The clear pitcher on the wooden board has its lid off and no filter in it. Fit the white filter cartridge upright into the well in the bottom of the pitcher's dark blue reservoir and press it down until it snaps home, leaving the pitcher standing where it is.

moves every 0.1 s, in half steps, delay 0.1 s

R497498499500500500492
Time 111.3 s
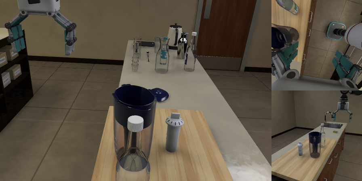C525 R448546408500600500400500502120e337442393

R507498501500494500500
R523500506499484498484
R547500512498476496500
R564500519496472497492
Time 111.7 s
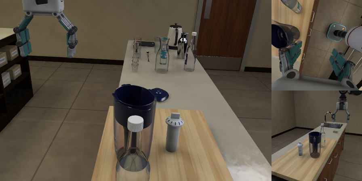C525 R454546410501600499400501491104e342443394

R576498521496470497500
R589498524498466496491
R592496527497464495500
R593496528497466495492
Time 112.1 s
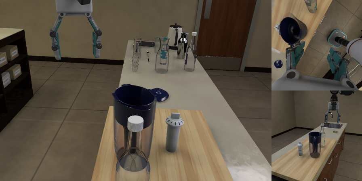C525 R471547414503600497405502469087e354447396

R593494528497466495500
R595494527497464495492
R595498527497464495500
R592500527497466495492
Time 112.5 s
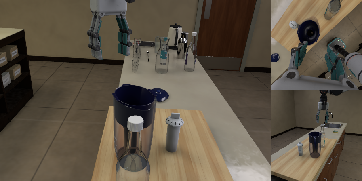C525 R493546420506600496417503445071e370455400

R592506527497466495500
R592512527497464495492
R591522527497464495500
R587534525497466495492
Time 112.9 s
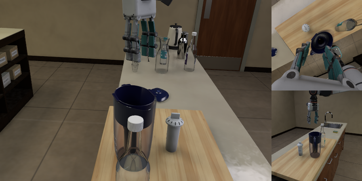C525 R514549426509599495435502424054e387468404

R580548520497466495500
R572560517499464494500
R560572512499464494500
R548582507497466495500
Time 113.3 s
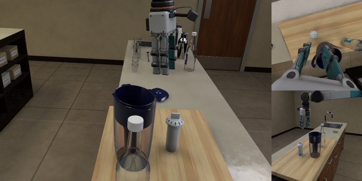C525 R531561431513599496458502409046e402487408

R536582504498466496500
R526574502498468496500
R516560501498472496500
R508546498498476496500
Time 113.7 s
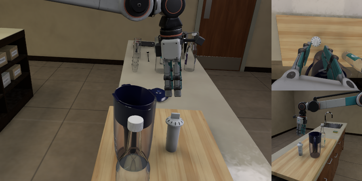C525 R540579432516599498481501402046e410501409

R505532497498482496500
R503518496
R499508498
hold
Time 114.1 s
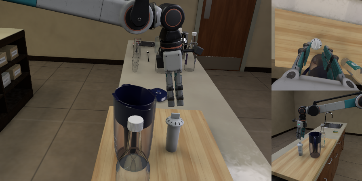C525 R541586432518598498492500400046e412504409

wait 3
R498496496
R495494496
R495492496
R495494496
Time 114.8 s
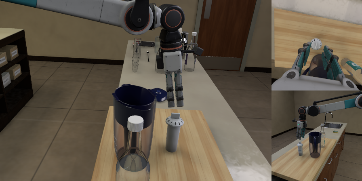C525 R541586432518598498492500400046e412504409

hold
hold
R500512500500500500494
R503528501500498500489
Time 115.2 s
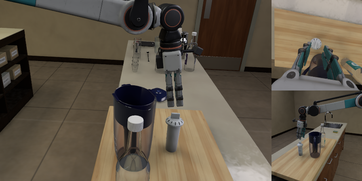C525 R541586432518598498492500400046e411504409

R505540502
R506544499502498499495
R504538498
R501528497500498500495
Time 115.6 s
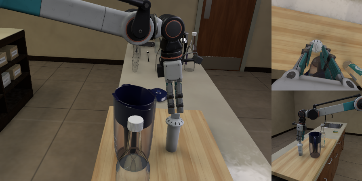C525 R542596433518598499493500400031e414510410

R501518497
R499510498
R499502498
hold
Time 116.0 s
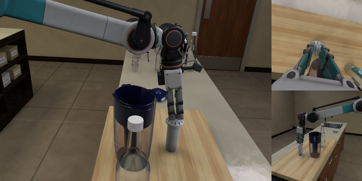C525 R543600433518598499494500400026e415513410

hold
R496496497500500500474
hold
hold
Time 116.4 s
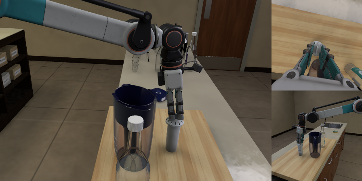C525 R543600433518598499494500400025e415513410

hold
hold
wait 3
R498482496
R498468496
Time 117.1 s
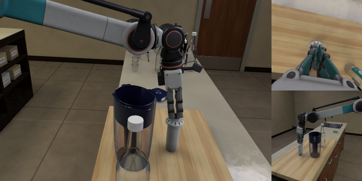C525 R543600433517598499494500400006e415513410

R496448497
R495432498
R495416498
R494404497
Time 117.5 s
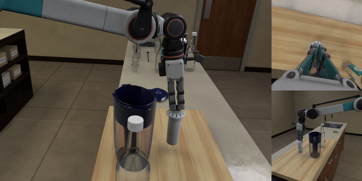C525 R543590433517598499494500400006e414509409

R493396495
R490394494
R487392493
R482394491
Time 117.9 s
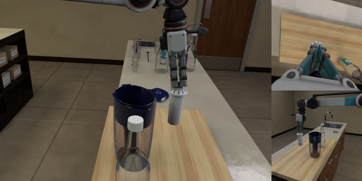C525 R542569432517599499494500400006e411503409

R476396488
R468398485
R454404481
R442412474
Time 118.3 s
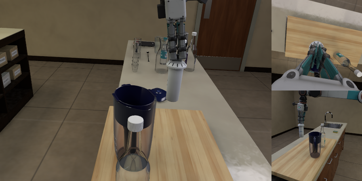C525 R537546430517598499494500400006e407493408

R427430468
R416450464
R416474464
R425492469
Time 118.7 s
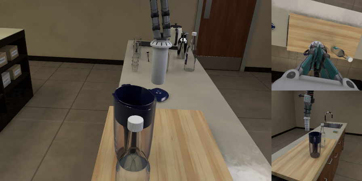C525 R522531425518598499494500400006e390471403

R442506474
R459510481
R473510487
R483508493
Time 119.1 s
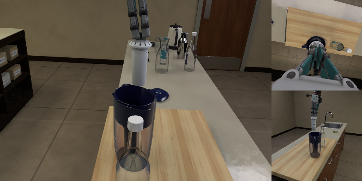C525 R509532419518598499494500400006e378460400

R491502496
hold
hold
R496512497
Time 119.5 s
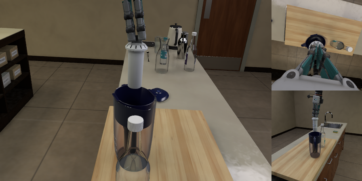C525 R507533419517598499494500400006e376459400

R496530497
R499546498
R499558498
R497570499
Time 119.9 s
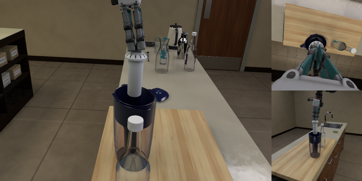C525 R507544419518598499494500400006e378460400

R496576497
R496578497
R496576497
R497572499
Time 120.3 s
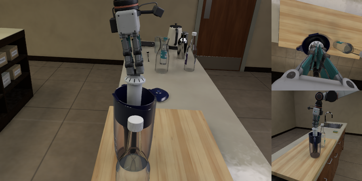C525 R507560419518598499494500400006e381462401

R497568499
R496562497
R498554496
R498546496
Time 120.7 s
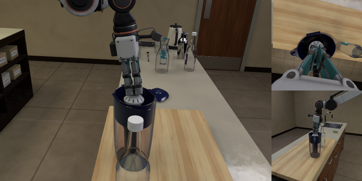C525 R507575419518598499494500400006e386467402

R497540499
R497532499
R496526497
R498516496
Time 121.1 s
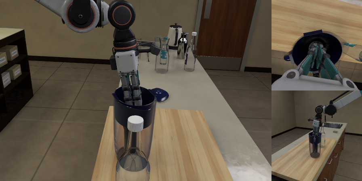C525 R507585419518598499494500400006e390470402

R498508496
R496502497
hold
hold
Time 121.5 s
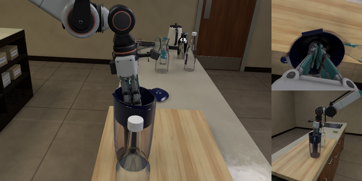C525 R507587419518598499494500400006e391472402

R499496498
hold
hold
R496500497
R496502497
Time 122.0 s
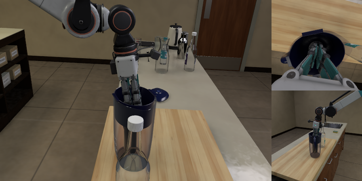C525 R507587419517598499494500400006e391472402

R497502499
R499502498
R499506498
R498508496
